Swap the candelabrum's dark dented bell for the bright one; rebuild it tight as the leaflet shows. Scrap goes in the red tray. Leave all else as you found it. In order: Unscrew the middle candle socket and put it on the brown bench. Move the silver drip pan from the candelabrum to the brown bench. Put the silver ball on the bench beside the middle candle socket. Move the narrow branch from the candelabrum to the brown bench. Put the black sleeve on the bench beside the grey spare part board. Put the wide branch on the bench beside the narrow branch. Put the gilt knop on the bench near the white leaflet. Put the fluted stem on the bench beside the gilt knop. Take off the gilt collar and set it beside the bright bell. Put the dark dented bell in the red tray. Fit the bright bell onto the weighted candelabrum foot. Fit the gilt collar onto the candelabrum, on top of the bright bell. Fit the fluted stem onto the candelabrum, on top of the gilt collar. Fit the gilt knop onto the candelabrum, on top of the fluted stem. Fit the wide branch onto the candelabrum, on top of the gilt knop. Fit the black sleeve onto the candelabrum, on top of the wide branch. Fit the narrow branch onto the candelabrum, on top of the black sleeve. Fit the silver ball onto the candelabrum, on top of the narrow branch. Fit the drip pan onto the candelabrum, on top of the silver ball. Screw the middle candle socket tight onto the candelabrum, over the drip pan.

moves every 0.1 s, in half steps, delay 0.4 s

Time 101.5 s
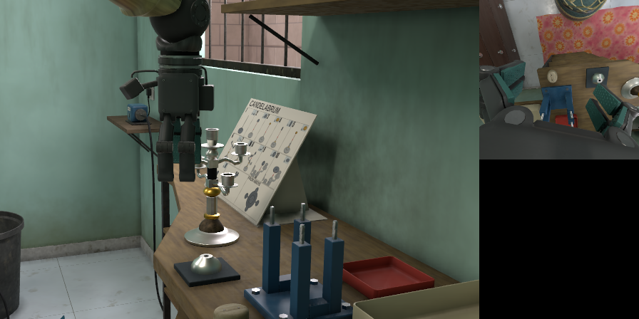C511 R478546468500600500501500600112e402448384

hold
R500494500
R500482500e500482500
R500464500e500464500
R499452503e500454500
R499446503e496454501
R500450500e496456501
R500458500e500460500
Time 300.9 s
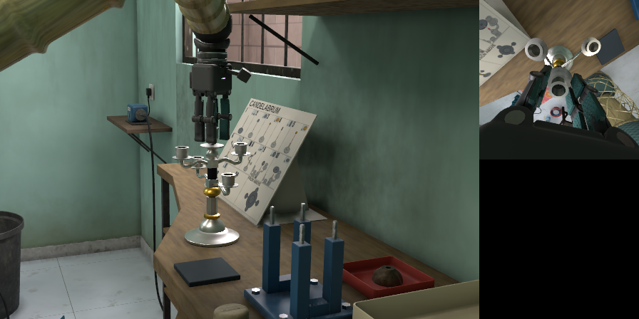C511 R485547568500600500457500410038e469468450

R500500500498394501500e518538496
R500500500500396500482
R500500500500456500500
R500500500500542500500e496490500
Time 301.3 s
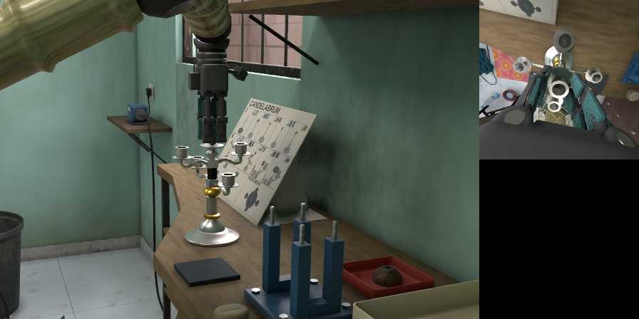C511 R485547568500600500544500410038e475478448

R498500501500594500500
R500500500500608500500e484468504
R500500500500608500492
R500500500500608500500e481464505
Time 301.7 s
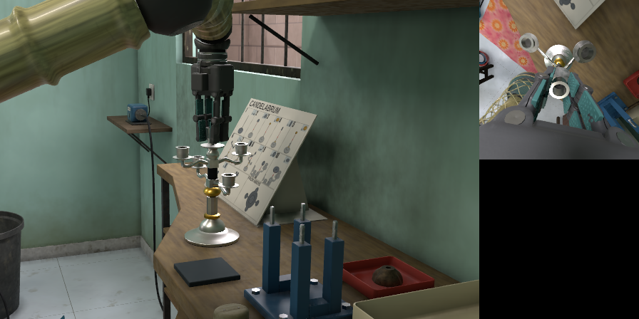C511 R485547568500600500574500432026e477482448

R499500498499608498500
R501500497499608498500e476458509
R499500498500612500500
R499500498500612500500e472458511
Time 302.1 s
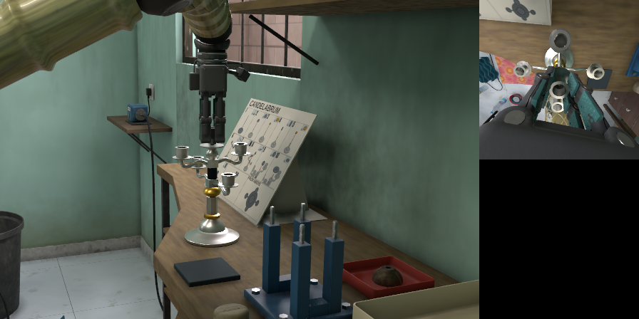C511 R485547568499600500504500400026e474476449

R499500498500612500500
R499500498500612500500e465454515
R499500498499614498500e464454518
R499500496499612498500
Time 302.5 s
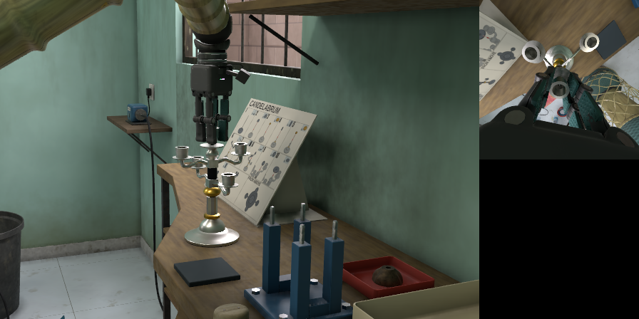C511 R485547568500600500430500428026e469467451

R499500496500612500500
R499500496499612498500e454454526
R499500496499612498500
R499500496499612498500
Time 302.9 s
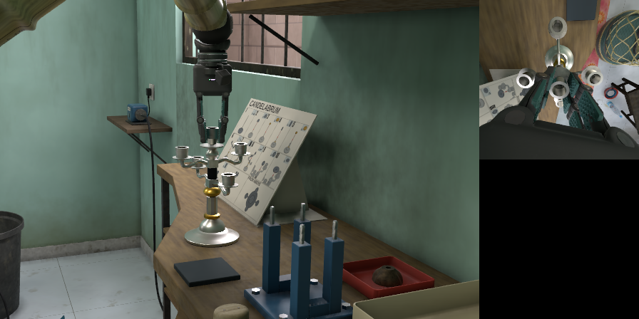C511 R485547568500600500401500514026e460455455

R499500496499612498500e446456538
R499500498500614500500
R499500496500612500500
R499498496499614498500e437462549
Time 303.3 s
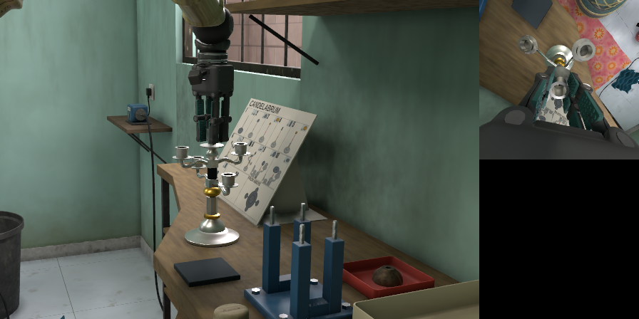C511 R485547568500600500443500582026e449446462

R499498498499612498504
R499498496500612500500
R499498496500612500500e434476557
R499498496497612499500
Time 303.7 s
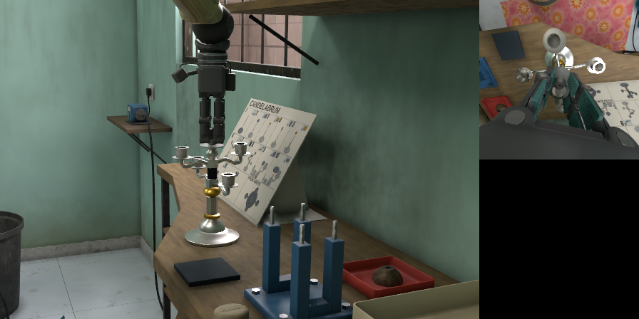C511 R485547568500600501513499599025e440439468

R499498496497590499500e446488548
R499498498499548498500
hold
hold
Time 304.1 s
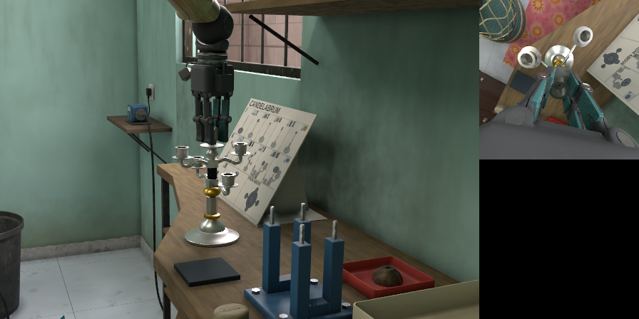C511 R485547568499600500582500557025e427433479

R500500500500500500500
hold
hold
hold
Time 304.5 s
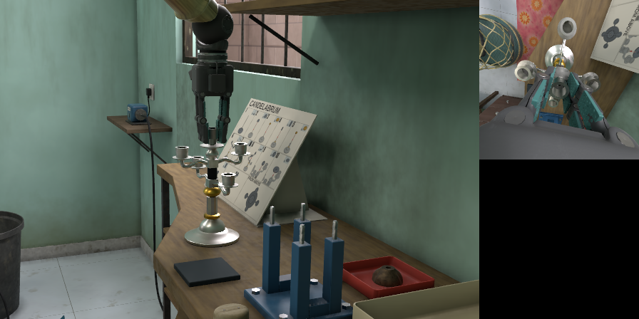C511 R485547568500600500596500529025e420432485

R499498498500454500513
R499498496500406500500e552510446
R499498498500388500500
R500500500500386500500e567524440
R499500503501388502500
R498502501501388502500
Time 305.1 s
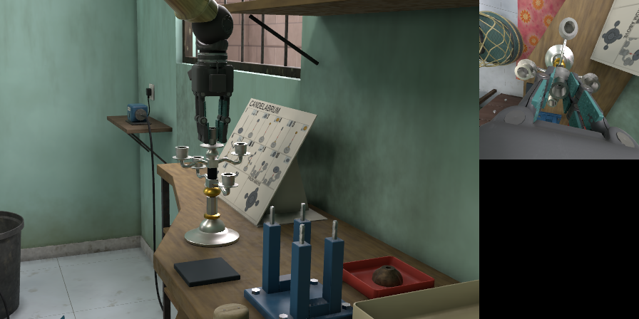C511 R485547568500600499592500540027e421432484

R500500500500388500500e563536453
R500500500500388500500
R500500500498390501500
R498500501498390501500e554544462
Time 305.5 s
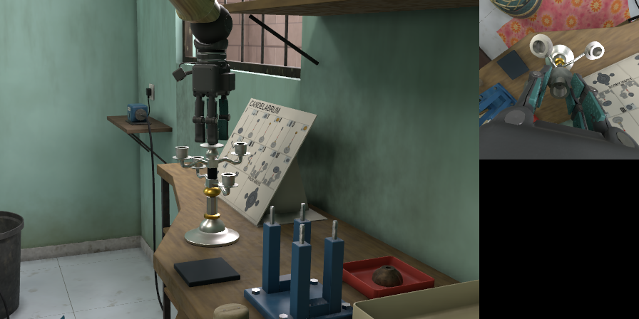C511 R485547568500600500522500598039e439438469

R498500501500390500500
R500502500501388502500
R500500500500388500500e545548472
R499500503500390500500
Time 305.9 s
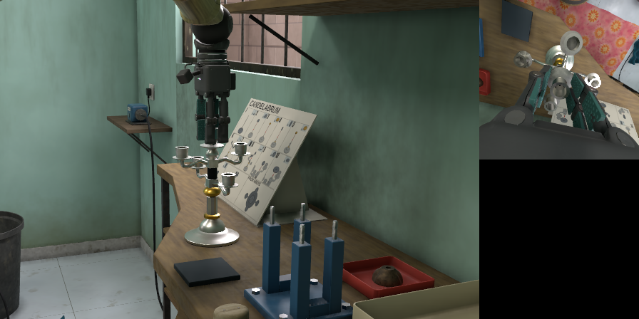C511 R485547568500600500451500587039e448444462

R500500500498390501500e541548478
R500500500498388501500
R498500501500390500500e534546483
R499500503500390500500
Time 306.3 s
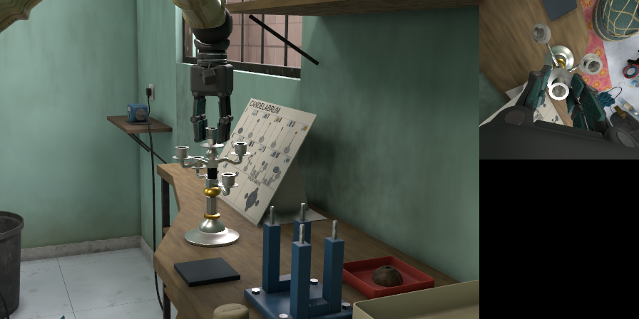C511 R485547568500600500402500522039e459454455

R500500500500388500500e529544487
R500500500498388501500
R500500500498390501500e524542491
R498500501500394500500
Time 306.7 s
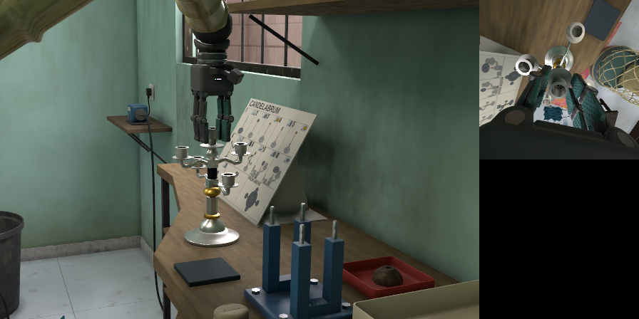C511 R485547568500600500424500435039e468467450

R498500501500394500500e521540492
R498500501500394500500
R500502500498394501500e518538497
R501500502498396501482
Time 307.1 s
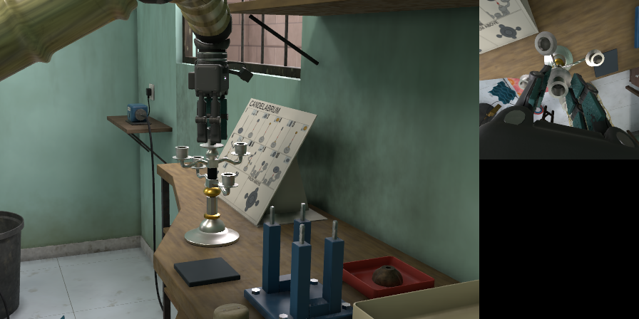C511 R485547568500600500496500400039e473475448

R498500501500456500500
R498498501500542500500e496490500
R500500500500592500500
R500500500500606500500e484466504
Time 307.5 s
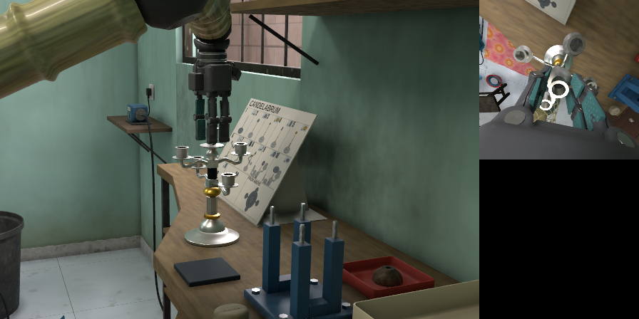C511 R485547568500600500568500427038e477483448

R500500500500608500492
R499500498500610500500e480462503
R499500498499610498500
R499500498499610498500e478462508
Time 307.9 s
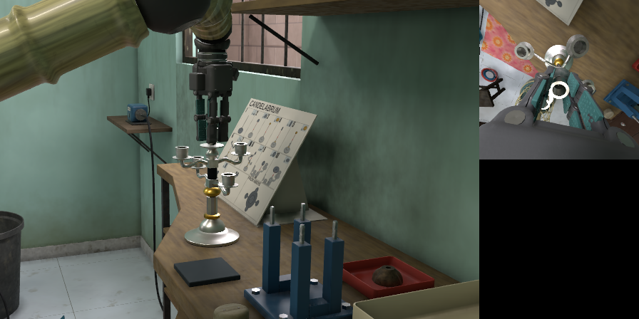C511 R485547568500600500544500410026e475478448

R499500498499610498500
R499500498500612500500e472458511
R499500498500612500500
R499500498499614498500e467454515
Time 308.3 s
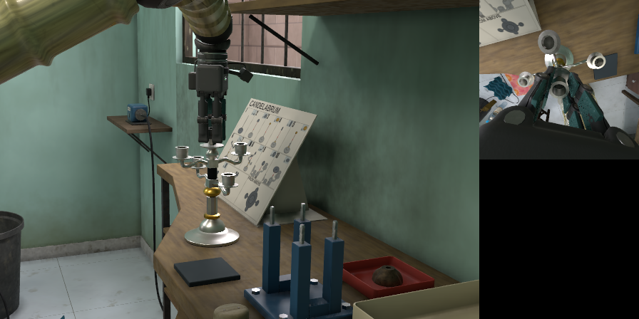C511 R485547568499600500474500403026e472472449

R499500498499612498500
R499500498499612498500e463454520
R499500498499612498500
R499500498500614500500
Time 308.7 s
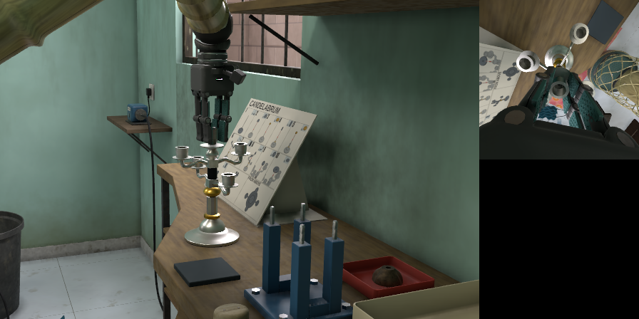C511 R485547568499600500412500453026e466463452

R499500498500614500500e453452528
R499500498499612498500
R499500496499612498500e447456535
R499500496499612498500
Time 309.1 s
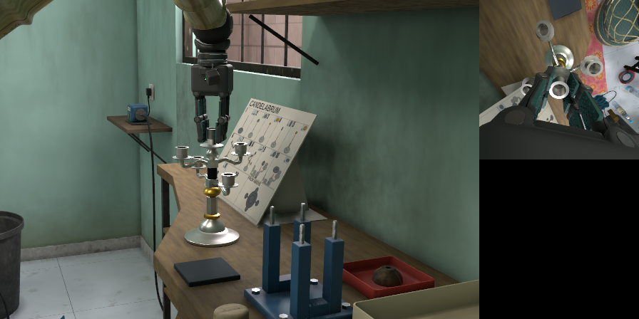C511 R485547568500600500410500543026e455451458

R499500496500614500500e440460544
R499500496500614500500e439462549
R499500496497612499500
R499500496497614499500e433470555
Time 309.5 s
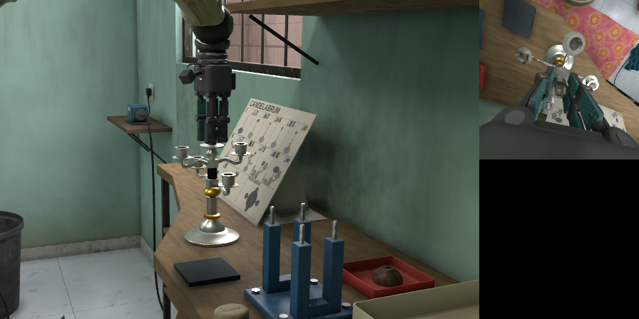C511 R485547568500600501461499592026e448444462

R497500497499612498500
R499500496500614500500e434478557
R499500496500614500500
R499500498497614499500e432488564
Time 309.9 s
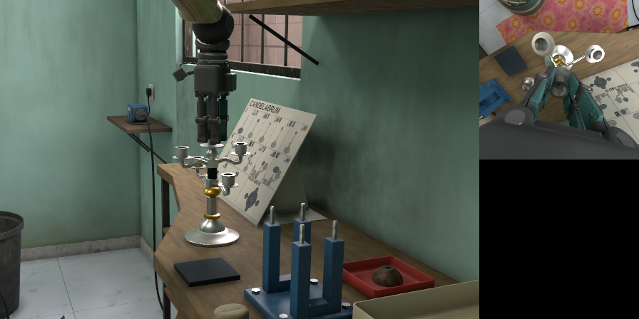C511 R485547568500600501543500590026e435436472

R499498496497592499500
R499498496499550498500
hold
hold
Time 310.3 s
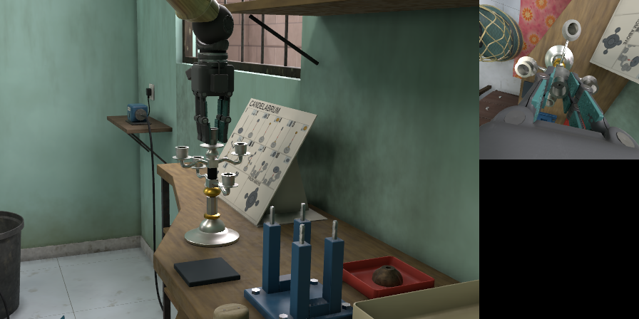C511 R485547568499600501596500530026e421432484

R499500498500500500500
hold
hold
hold
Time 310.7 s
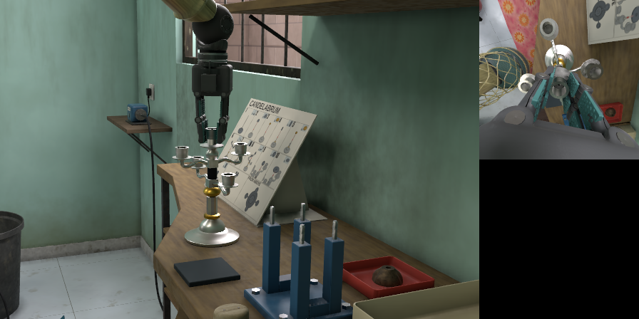C511 R485547568499600500599501487026e414431490

R499500498499452498512
R499500496499406498500e551504449
R499500498500390500500
R500500500501390502500
R499498503500388500500e567520440
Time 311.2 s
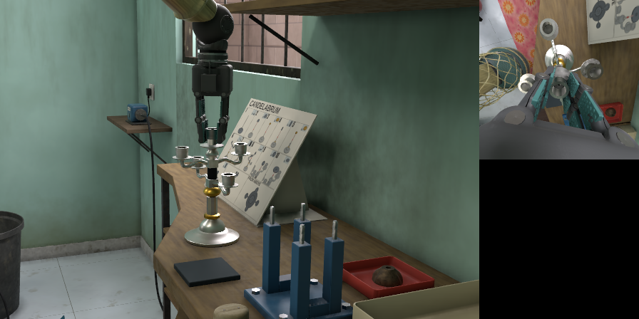C511 R485547568500600500600500500029e416431489

R498500501500388500500
R501500497500388500500
R500500500498388501500e566534449
R499500503498390501500
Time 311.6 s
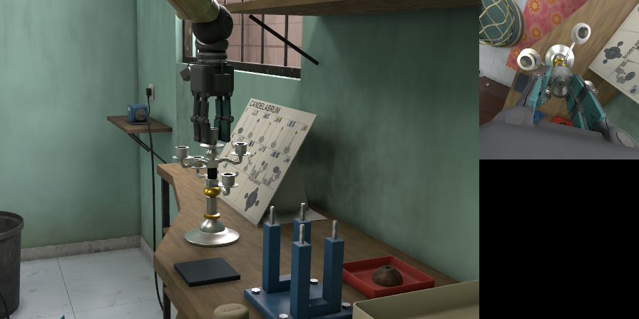C511 R485547568500600500567500574038e429434476

R501500502501390502500
R500500500501388502500e557544459
R500500500500388500500
R500502500498390501500e550546468
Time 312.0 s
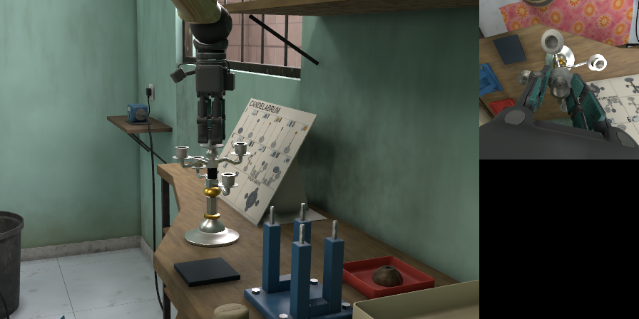C511 R485547568501600500501500600038e440439468

R498502501498388501500
R500500500500388500500e547548472
R500500500500388500500
R498500501500388500500e539548479
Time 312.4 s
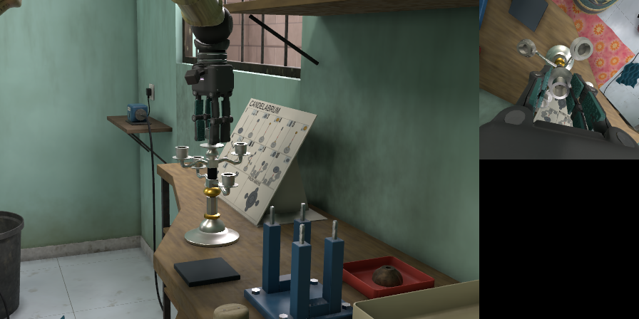C511 R485547568500600500427500568038e452447460

R498502501498388501500
R500500500498390501500e532546484
R501500502500388500500
R498502501500388500500e529546487
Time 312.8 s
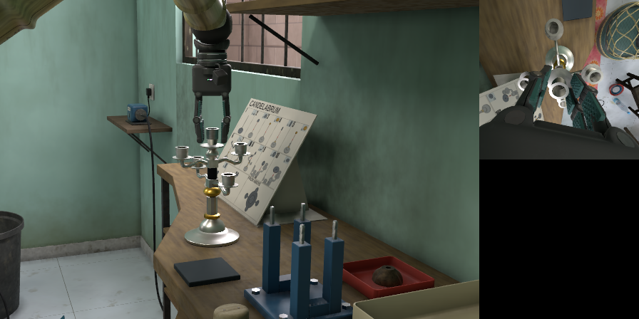C511 R485547568500600500400500491038e462457454

R498500501498388501500
R500500500498390501500e524542491
R500500500500392500500
R500502500500394500500e521540492
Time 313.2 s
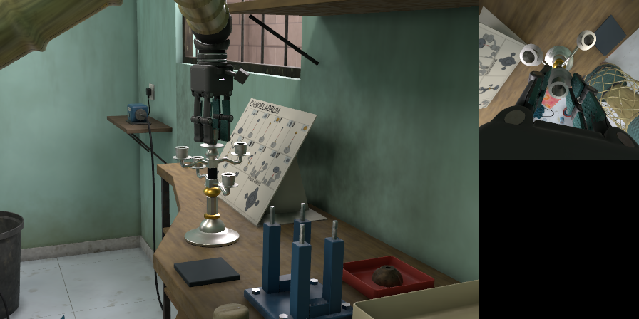C511 R485547568500600500439501421038e469467450

R498500501500394500500
R498500501498394501500e518538497
R499498503498398501482
R500502500500456500500
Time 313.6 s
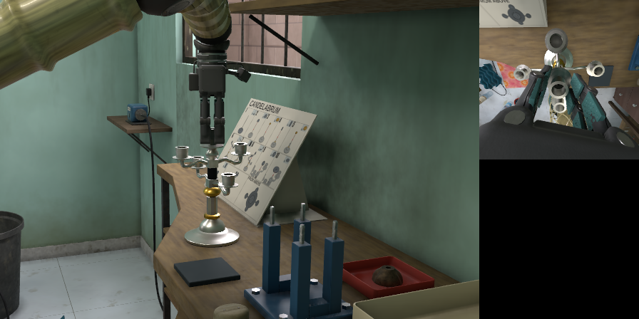C511 R485547568500600500526500403038e475478448

R500502500500540500500e496490501
R500502500500592500500
R500502500500608500500e484468504
R500502500500610500493
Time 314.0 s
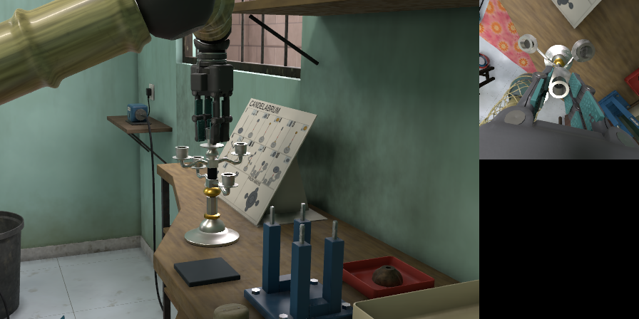C511 R485547568500600500577500436026e477483447

R500502500500608500500e481464505
R499502498500608500500
R499502498500608500500e479462506
R499502498499608498504
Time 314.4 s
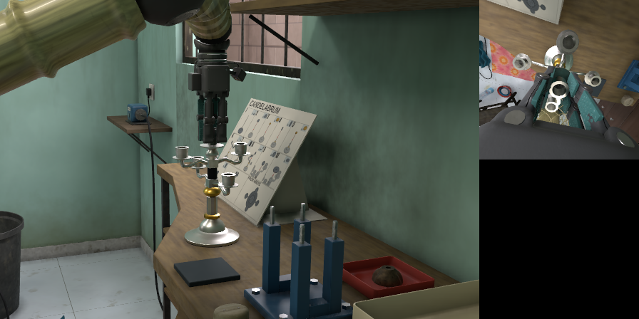C511 R485547568500600500524500403025e475479448

R499502498499610498500e475460512
R499502498500614500500
R499502498500612500500e469458514
R499502498500614500500
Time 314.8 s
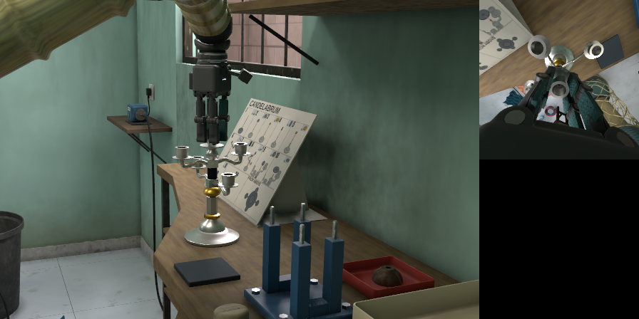C511 R485547568500600500448500414025e471471449

R499502498500612500500e465454520
R499502498499614498500
R499502498499614498500e457452527
R499500498499612498500
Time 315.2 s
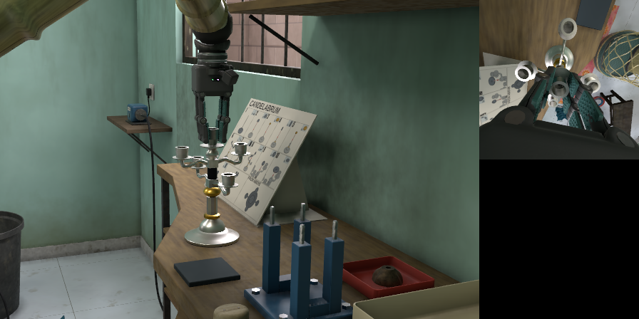C511 R485547568500600500402500480025e465462452

R499500498500612500500e452456531
R499500498499614498500
R499500498499614498500e445456540
R499500498499612498500
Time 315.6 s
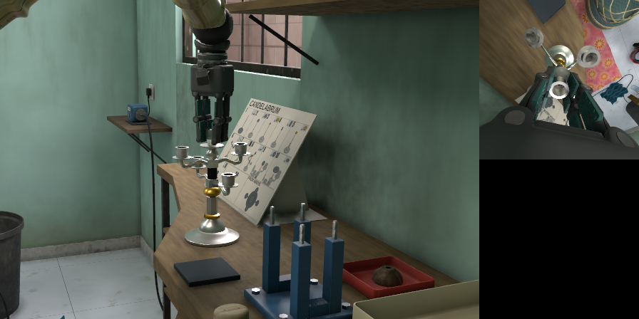C511 R485547568500600500426499567025e454450458

R499500496498614501500e440462546
R499500496498614501500
R499500496497614499500e435468554
R499500496497614499500
